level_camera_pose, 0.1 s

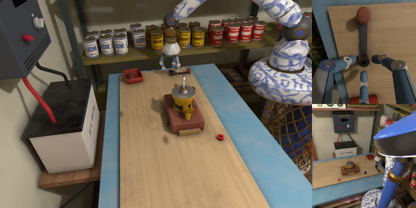R 58 540 1034, 0 100 0, -41 0 -91, 39, tips 0 -28 147, 24 14 147, -24 14 147. Base. Camera 593, -3 60 80, 100 5 0
R515635509500600500459500409039t500500500i500500500m500500500 B500500500

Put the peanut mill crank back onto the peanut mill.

R514639509500600500459500409036t500503500i497498500m503498500
